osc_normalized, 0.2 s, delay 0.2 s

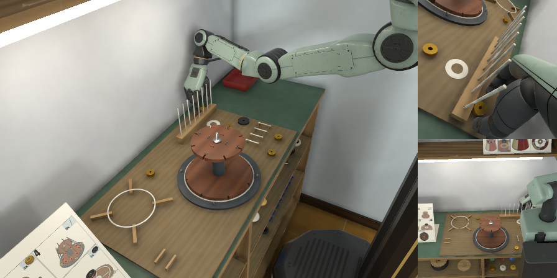R 737 -95 56, -5 -14 -99, 3 99 -14, 32, tips 19 21 149, 20 91 150, 8 52 90, -14 48 79. Base. Camera 105 840 779, 42 -65 -63, -86 -51 -5

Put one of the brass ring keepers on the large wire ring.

[0.000, 0.000, 0.000, 0.000, 0.000, 0.000, 0.45, 0.000, 0.000, 0.000, 0.000, 0.000, 0.000, 0.000, 0.000, 0.000, 0.000, 0.000, 0.000, 0.000, 0.000, 0.000]
